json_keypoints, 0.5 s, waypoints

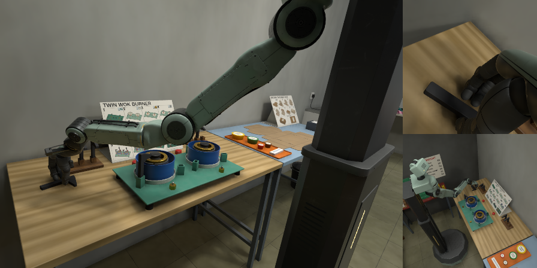R 672 438 20, 3 1 -100, 98 21 3, 29, tips 19 32 148, 31 80 150, 8 80 149, -13 48 79. Base. Camera -247 589 503, 70 -65 -30, -66 -75 10
{"arm": {"points": [668.6, 437.0, 139.6, 648.2, 432.6, 18.9, 696.0, 443.0, 20.4], "thumb": [19.4, 32.3, 148.2], "index": [30.9, 80.3, 149.8], "middle": [8.4, 80.4, 149.5], "ring": [-13.3, 48.2, 79.3]}, "base": [0.0, 0.0, 0.000]}

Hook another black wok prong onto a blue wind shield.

{"arm": {"points": [667.2, 440.7, 136.2, 647.2, 436.4, 15.4, 695.5, 446.8, 17.1], "thumb": [19.6, 32.0, 148.9], "ring": [-13.3, 48.2, 79.0]}}
